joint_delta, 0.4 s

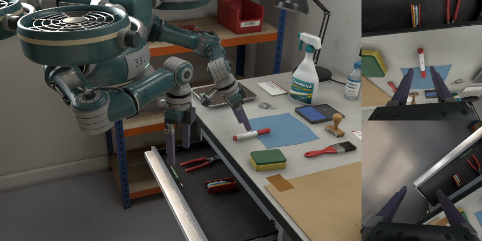R joints 80 40 -75 109 -94 101 -113, 325 -144 312, 0 0 -100, 0 100 0, 80. L joints 67 34 -79 101 47 -101 107, 404 190 243, 31 31 -90, -70 71 0, 44. Torso joints 504. Camera 708 -933 895, -38 79 -49, 91 43 -1

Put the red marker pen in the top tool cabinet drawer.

L483500491474480531490500
